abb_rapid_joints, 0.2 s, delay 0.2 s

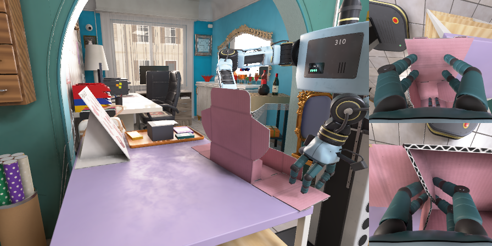R joints 87 30 -117 95 85 -62 -35, 447 -113 817, 0 0 -100, -20 98 0, 0, tips 18 -4 131, 19 11 131, -19 4 130, -19 -11 130. L joints 30 62 -56 123 59 -70 -118, 381 181 835, 14 -24 -96, 98 15 10, 49, tips 19 33 131, 19 -33 131, -19 -33 131, -19 33 131. Torso joints 720. Base. Camera 880 559 1130, -34 -91 -23, -94 35 -1
T_ROB_R: MoveAbsJ [86.9,29.6,-116.9,94.7,84.8,-62.0,-34.5], vmax, fine, tool0;
T_ROB_R: g_MoveTo 0.0;
T_ROB_R: Set_thumb [18.1,-3.9,130.7];
T_ROB_R: Set_index [18.6,10.5,130.8];
T_ROB_R: Set_middle [-18.6,3.8,129.8];
T_ROB_R: Set_ring [-18.6,-11.3,130.4];
T_ROB_L: MoveAbsJ [29.6,61.5,-56.3,123.2,58.6,-69.8,-117.7], vmax, fine, tool0;
T_ROB_L: g_MoveTo 49.4;
T_ROB_L: Set_thumb [18.6,32.9,131.2];
T_ROB_L: Set_index [18.6,-32.7,130.9];
T_ROB_L: Set_middle [-18.6,-32.8,131.0];
T_ROB_L: Set_ring [-18.6,32.6,131.0];
Set_torso [720.3];
Set_base [0.0,0.0,0.0];

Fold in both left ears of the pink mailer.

T_ROB_R: MoveAbsJ [85.9,29.1,-117.4,93.5,84.0,-61.0,-34.4], vmax, fine, tool0;
T_ROB_R: Set_thumb [18.4,2.9,127.7];
T_ROB_R: Set_index [18.6,-2.3,126.1];
T_ROB_R: Set_middle [-18.6,-4.4,126.0];
T_ROB_R: Set_ring [-18.6,-2.4,127.3];
T_ROB_L: MoveAbsJ [27.7,57.8,-59.1,127.3,51.5,-71.9,-110.7], vmax, fine, tool0;
T_ROB_L: g_MoveTo 50.2;
T_ROB_L: Set_thumb [18.6,33.0,131.2];
T_ROB_L: Set_index [18.6,-32.9,131.1];
T_ROB_L: Set_middle [-18.6,-32.6,131.0];
Set_torso [719.5];
Set_base [-0.1,0.1,0.0];
